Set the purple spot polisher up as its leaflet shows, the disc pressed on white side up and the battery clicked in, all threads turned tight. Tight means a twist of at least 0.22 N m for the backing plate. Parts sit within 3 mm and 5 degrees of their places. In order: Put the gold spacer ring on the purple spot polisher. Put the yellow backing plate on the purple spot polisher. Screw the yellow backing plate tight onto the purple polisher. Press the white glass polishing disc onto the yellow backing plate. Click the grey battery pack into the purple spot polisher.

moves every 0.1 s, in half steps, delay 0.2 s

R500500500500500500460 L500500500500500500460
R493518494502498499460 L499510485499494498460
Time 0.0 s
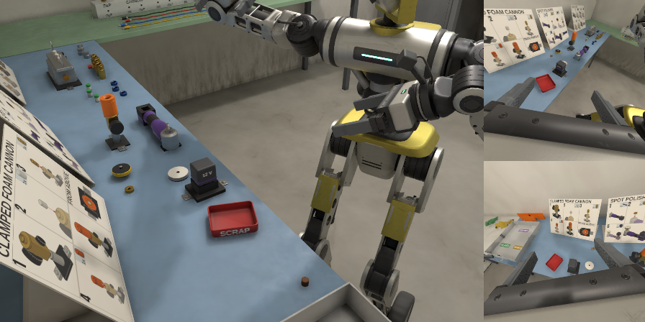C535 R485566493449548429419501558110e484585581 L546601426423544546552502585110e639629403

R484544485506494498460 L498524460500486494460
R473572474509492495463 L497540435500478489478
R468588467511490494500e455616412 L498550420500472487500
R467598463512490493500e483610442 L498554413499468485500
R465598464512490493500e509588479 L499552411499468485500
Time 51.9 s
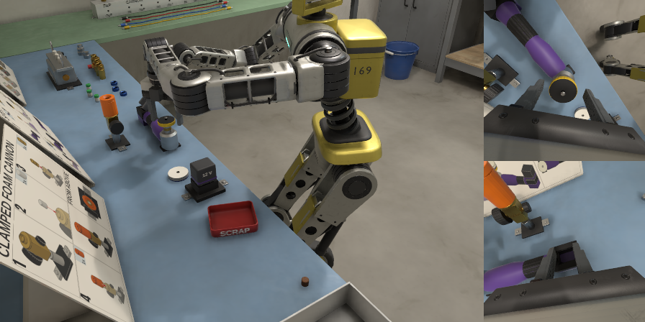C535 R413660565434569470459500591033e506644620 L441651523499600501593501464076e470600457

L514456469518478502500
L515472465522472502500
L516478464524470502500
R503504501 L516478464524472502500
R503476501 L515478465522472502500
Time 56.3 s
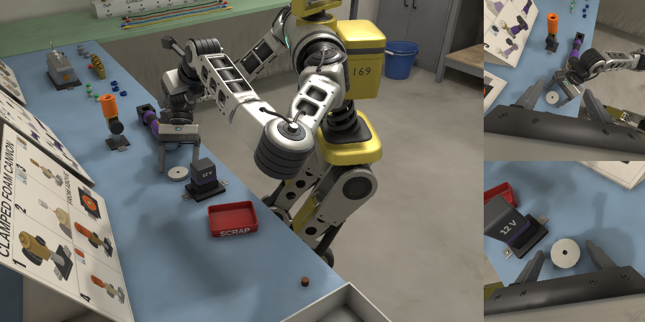C535 R451672483494573432400500509080e489648582 L456618487459573555581500559076e514599398

hold
hold
R500504500500502500460
R500504500500502500460
R500504500500500500460
R499504498502500499490
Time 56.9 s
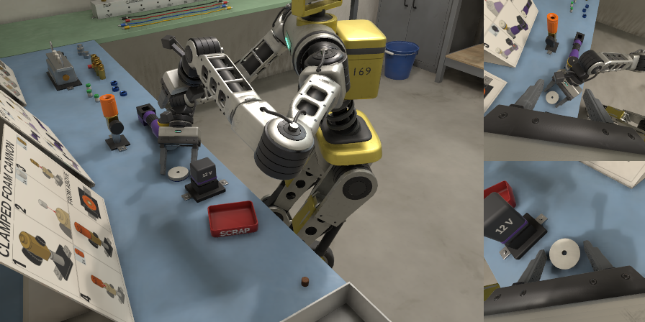C535 R451672483493572431400500510057e490648581 L456618487459573555581500559076e514599398

R500504500502500499490
R500504500500500500490e507506495
hold
hold
hold
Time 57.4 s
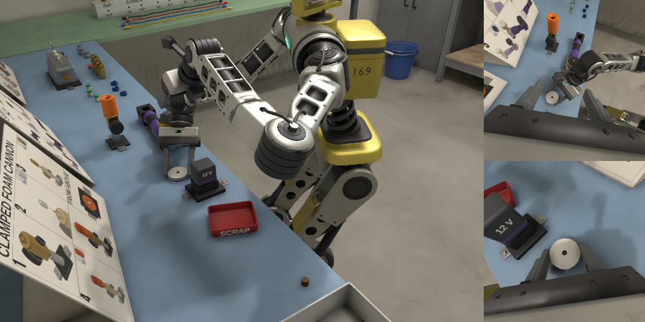C535 R451672483493572431400500510055e490649581 L456618487459573555581500559076e514599398

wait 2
R501474504
R504444511502502499500
R514424531500506500500
R523426556500512500500
R530432574500516500500
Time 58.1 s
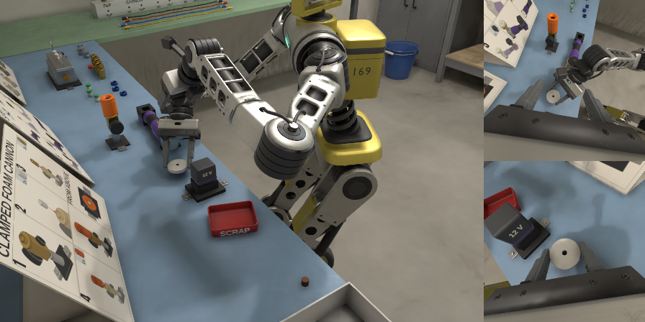C535 R451665484493572431401500511055e489647582 L456618486459573555581500559076e514599398

R533436582500516500500
R532440586499516498500
R527442590501518497500e517492564
R514450595501524497500
R495462600500530500500
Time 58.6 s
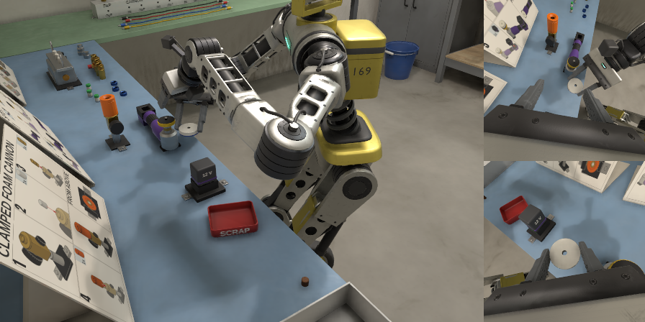C535 R459647505482572433403500525055e491645598 L456618486459573555581500559076e514599398

R466480598500534500500
R448494590502536499500
R445504570502530499500
R454510547500522500500
R470508524500512500500
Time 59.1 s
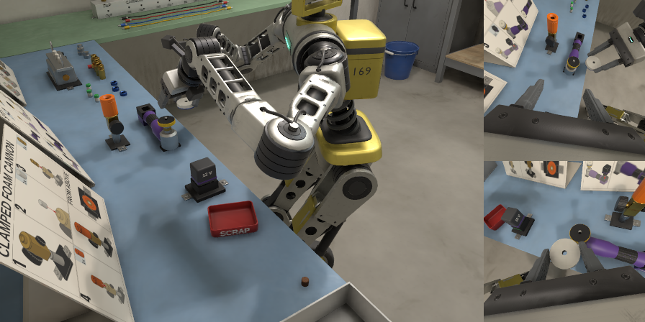C535 R453641530465573441414500552055e498642615 L456618487459573555581500559076e514599397

hold
R498500501
hold
R499500496
R488500479500502500500
R475502460
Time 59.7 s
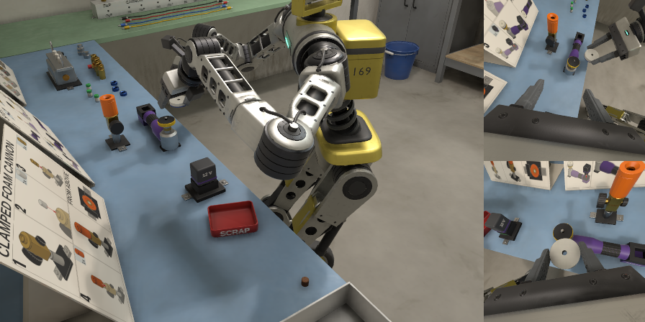C535 R448642534460573444418500558055e500641618 L456618486459573555581500559076e514599398

R467502452
R466502455
R473502463
R482504475
R491512486
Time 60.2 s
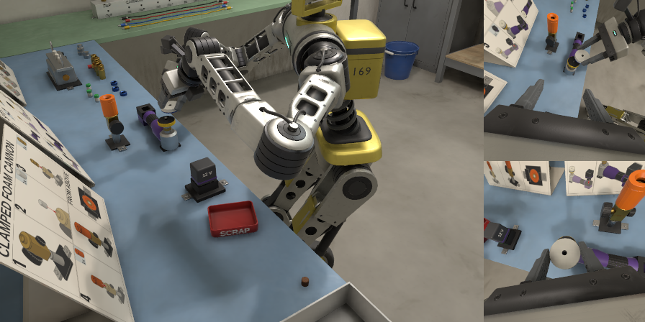C535 R442642525460573444419500558055e493641609 L456618486459573555581500559076e514599398

R496518495
R499524498
R500524500
R500524500
R501524502
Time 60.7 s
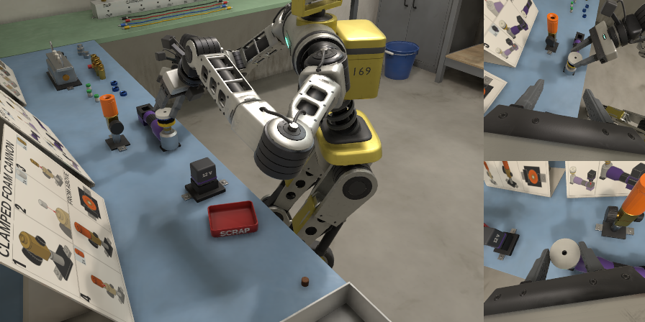C535 R439646521460573444419500559055e492643606 L456618487459573555581500559076e514599398

R500524500
R500532500
R500534500503500497500
R500530500
R500520500
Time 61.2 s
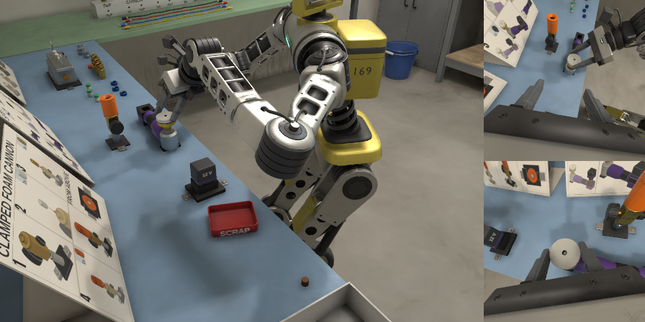C535 R439648521458571443419500559055e495644607 L457617487459573555581500559076e514599398

R502510499
R502502499
R500496500
hold
hold
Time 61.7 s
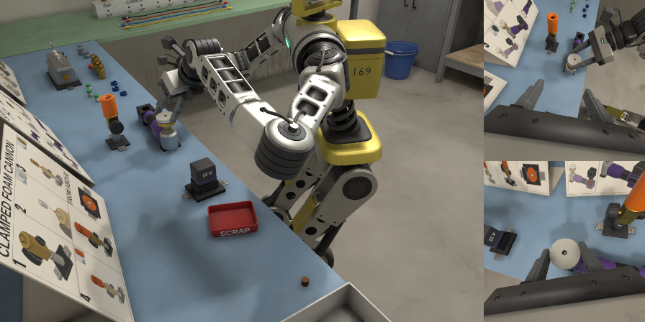C535 R439649521459572444419500559055e494644606 L456618486459573555581500559076e514599398

R500496500500500500525
hold
R502498499
hold
R500496500 L500496500
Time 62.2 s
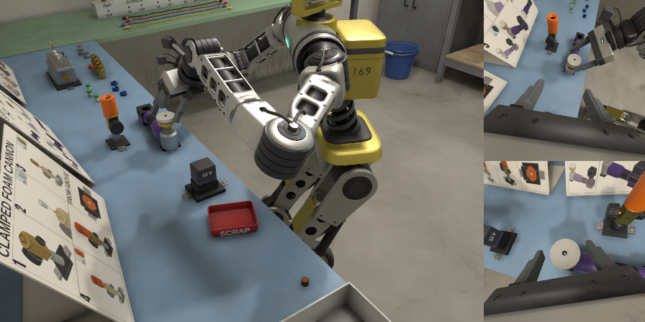C535 R439648521459572444419499558080e493643606 L456618487459573555581500559076e514599398

R503472503 L506476498
R508448504500498500500 L512452498
R520450484499486498500e477484485 L518428497
R528468460499474498500 L522414496
R530488444500468500500 L521410494
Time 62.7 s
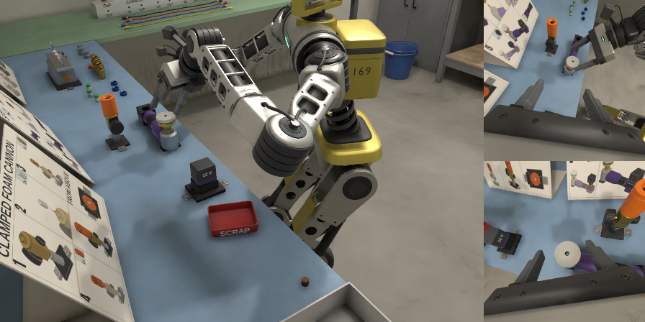C535 R440641521460572444418500557080e491641606 L458611486459573555581500559076e514598398

R532504437500464500497 L521414494
R534510436498462501500 L516430498
R534512436498462501500 L513452500
R533512439500464500500 L506476500
R531510439500464500500 L502492499
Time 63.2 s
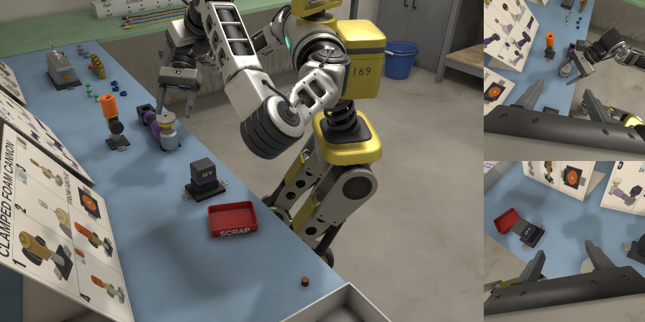C535 R449640506480572434404500529077e486639598 L463589485459573555581500559076e510590400

R533510439498462501500
R533510441498462501500
R532510441500464500500
R532512441500464500500e492496443
R533512441500464500500
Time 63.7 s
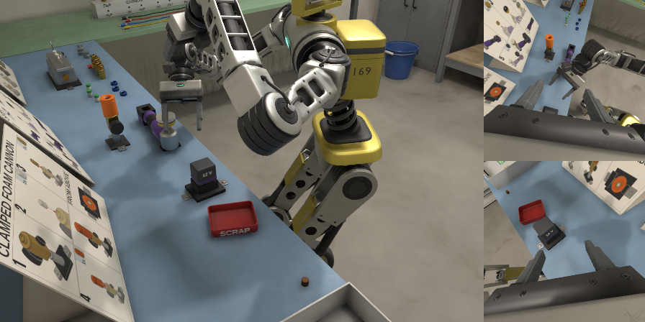C535 R457642490504572430400500495077e482638586 L464587485459573555581500559076e509589401

R534510443500464500500
R532508441498464501500
R532510443497464499500
R528510454500470500500
R520508467500480500500
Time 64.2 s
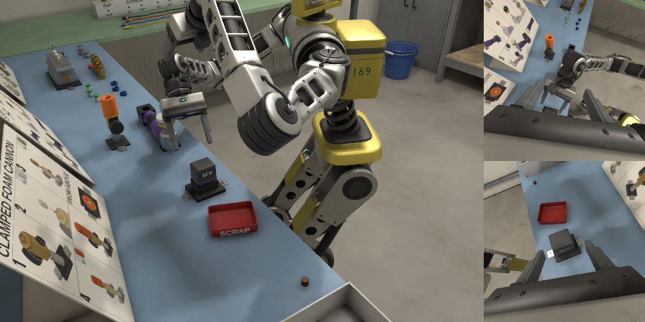C535 R466645474527571435408500461077e480635571 L464587485459573555581500559076e509589401

R508502482500490500500 L500500500
hold
R500500500
hold
R500500500
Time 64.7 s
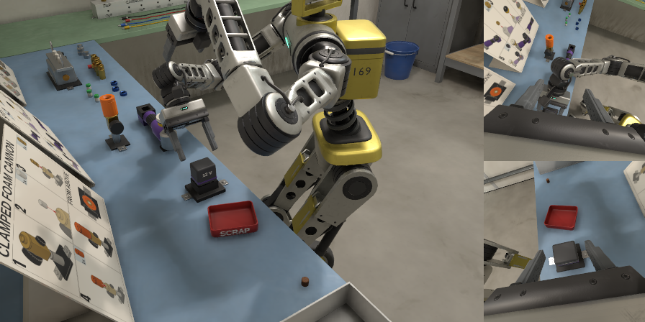C535 R470646468535571440414500450077e480632562 L464587485459573555581500559076e509589401

hold
R502512499
R506532498498498501500
R509548495500496500500
R509550490
R508546488
R505538492
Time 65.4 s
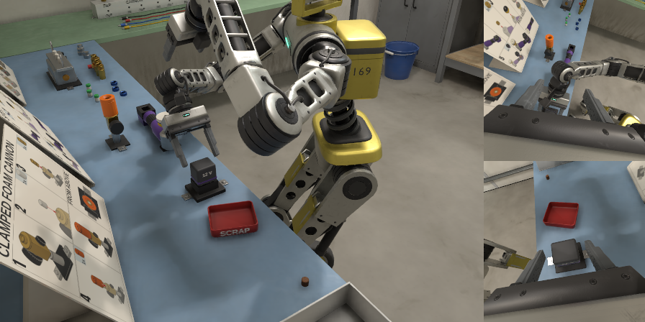C535 R471652467536571440414500449077e481635562 L464587485459573555581500559076e509589401

R502526495
hold
hold
R500500500500500500460
R500500500500500500460
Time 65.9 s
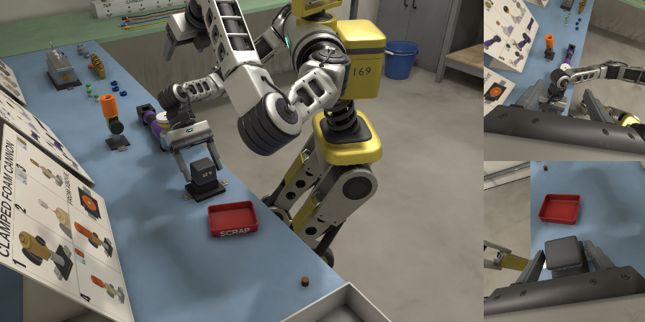C535 R472661465536571440414500448077e483638561 L464587485459573555581500559076e509589401

R500500500500500500460
R500500500500500500490
R500500500500500500490
R500500500500500500490
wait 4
R500474500
R500446500e492486495
R496426508498504501500
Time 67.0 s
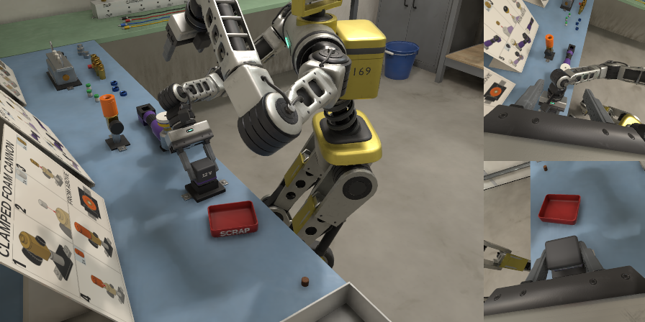C535 R472661465536571440414500448054e483638561 L464587485459573555581500559076e509589401

R492424520500510500500
R481432546500520500500
R472446568500528500500
R465454579499534498500
R466458581499536498500
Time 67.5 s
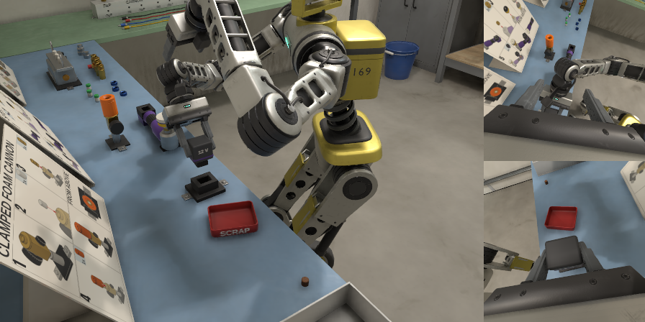C535 R470644470531572438411500455054e479633565 L464587485459573555581500559076e509589401

R465460583500536500500e505506571
R465462583500536500500
R465466583500536500500
R463472584500536500500
R464476586500536500500
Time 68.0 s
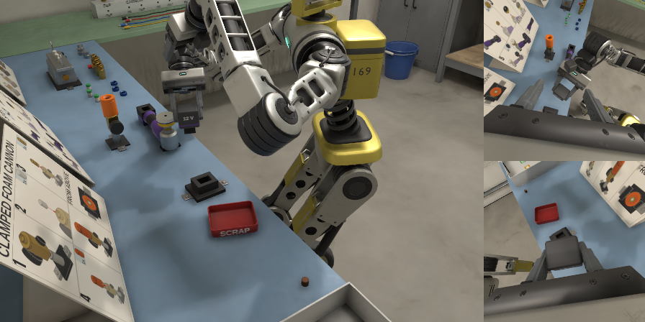C535 R461633492509571430401500487054e479634584 L464587485459573555581500559076e509589401

R466482585500536500500
R466490585500536500500
R464498586499536498500e530506559
R464506588499536498500e536508557
R464512588500536500500e541508557
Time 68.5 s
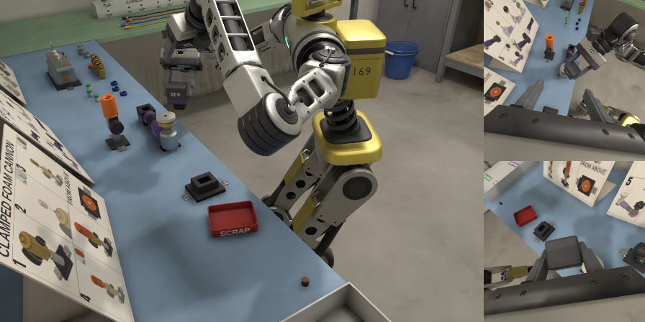C535 R451627515485571431402499520054e484634603 L464587485459573555581500559076e509589401

R464518588500536500500
R464524588502538499500
R464532588502538499500
R467536589500536500500
R467540589500536500500
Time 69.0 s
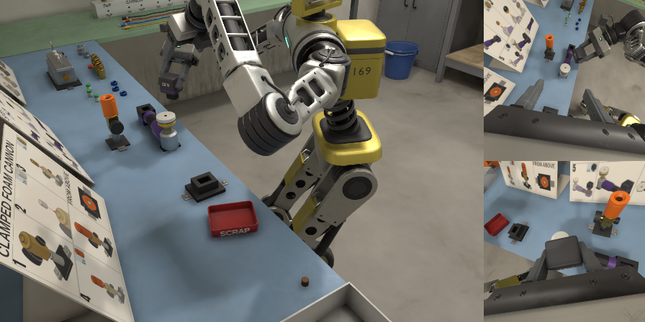C535 R442631538464571440415501552054e495636618 L464587485459573555581500559076e509589400

R467542589501536502500
R467542589501536502500
R468540587500536500500e545506524
R473532572500530500500
R482524554500522500500
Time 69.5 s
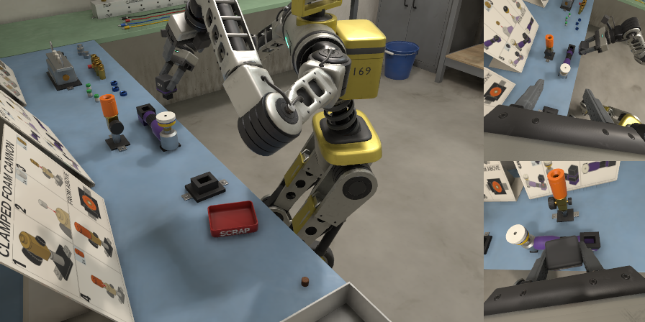C535 R433642562446571455436500577054e510637630 L464587485459573555581500559076e509589400

R491512529
R497502510
hold
hold
R478500487
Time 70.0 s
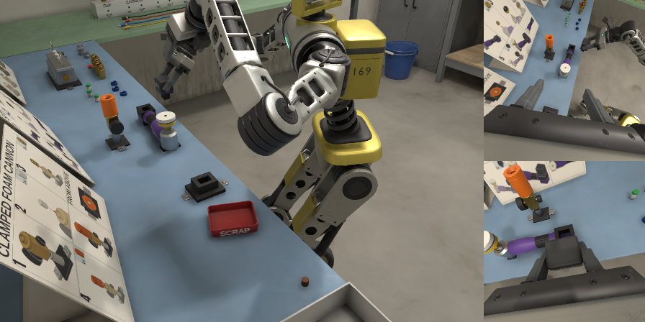C535 R429647574439571464450500586054e516637632 L464587485459573555581500559076e509589401

R455500472502502499500
R443500466
R443498466
R454500472
R467502480
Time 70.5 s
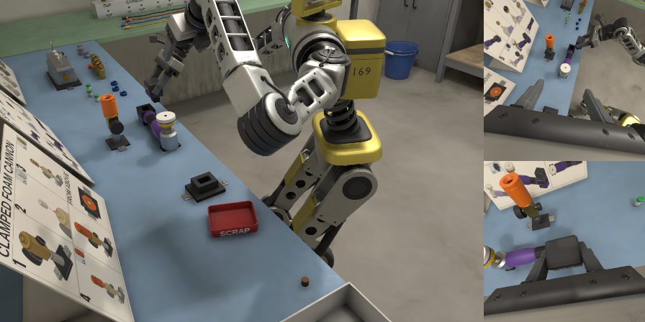C535 R420648568440572466450500587054e507639626 L464587485459573555581500559076e509589401

R481508488
R489516493
R495522498
R500524500
R503524501
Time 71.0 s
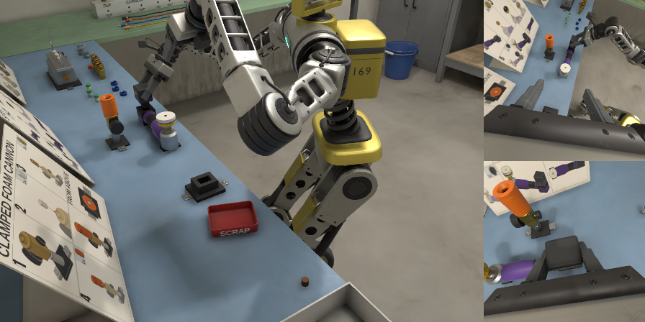C535 R413650565439572466450500587054e501640620 L464587485459573555581500559076e509589401

R503524501
R502524499
R500530500
R500530500
R500536500
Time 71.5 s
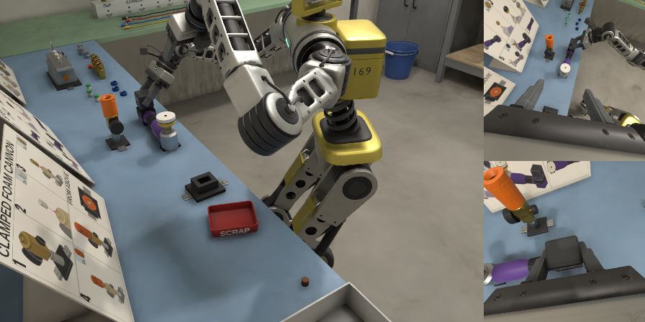C535 R413655565439571465451500587054e503642620 L464587485459573555581500559076e509589401

R500534500
hold
R500518500
R500510500
R499502498
R499498498
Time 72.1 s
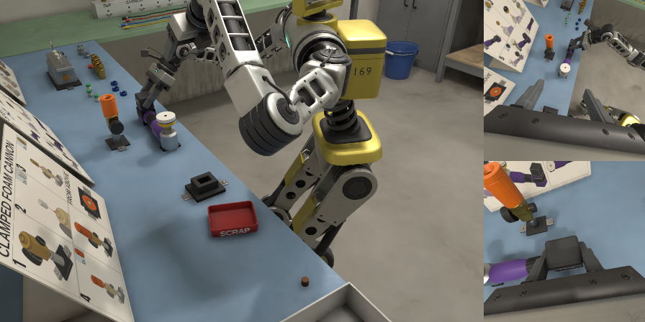C535 R413657565438571465451500587054e504642620 L464587485459573555581500559076e509589400

R502496499
R502496499
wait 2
R502496499500498500525
hold
R500498500
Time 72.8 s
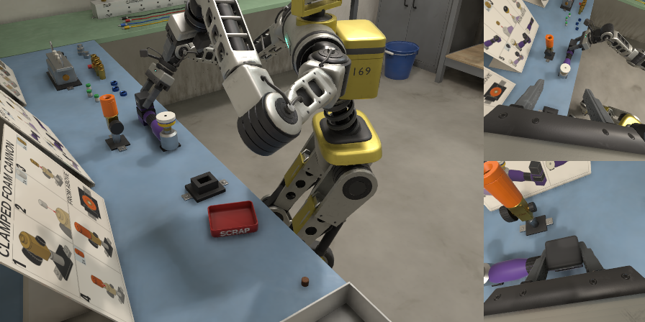C535 R413657565439572466451500587054e503642620 L464587485459573555581500559076e509589401

hold
R503486501
R505458502
R510430505
R515414507
